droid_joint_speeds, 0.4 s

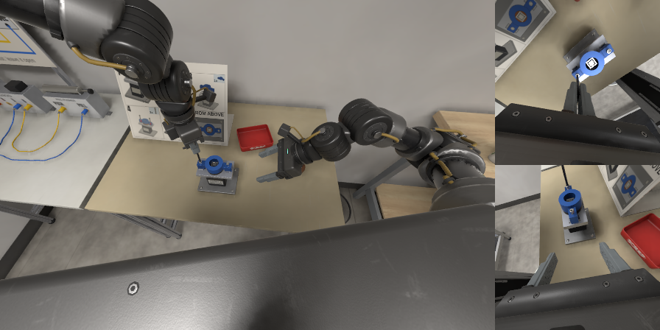R joints 50 46 -56 139 -63 -18 -93, 386 -96 992, 18 71 -68, 97 -25 0, 80. L joints 122 11 -120 118 -55 17 -52, 439 96 1057, 0 0 -100, -92 -39 0, 5. Torso joints 786. Base. Head -8 59. Camera 117 -10 1466, 51 -7 -86, -15 -99 0

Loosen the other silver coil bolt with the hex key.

[-0.01, 0.00, 0.00, 0.00, 0.01, 0.00, -0.01, 0.27, -0.08, 0.04, 0.11, -0.01, -0.13, -0.03, 2.00, 1.00, 0.003, 0.000, 0.000, 0.000, 0.00, 0.00]
